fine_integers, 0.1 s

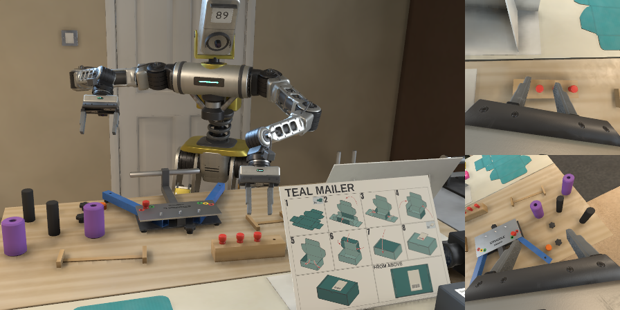R 474 -275 266, 65 17 -74, 26 -97 0, 92. L 671 293 134, 55 14 -82, 25 -97 0, 46. Base. Camera 1948 465 670, -94 -19 -28, -20 98 4
47395,-27455,26637,-28204,-3684,-10926,9160,67063,29331,13420,-29056,-3691,-9087,4552,0,0,0

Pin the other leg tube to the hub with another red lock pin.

47409,-27465,26635,-28206,-3683,-10924,9160,66922,29158,10521,-29066,-3756,-9071,4552,-1,4,2
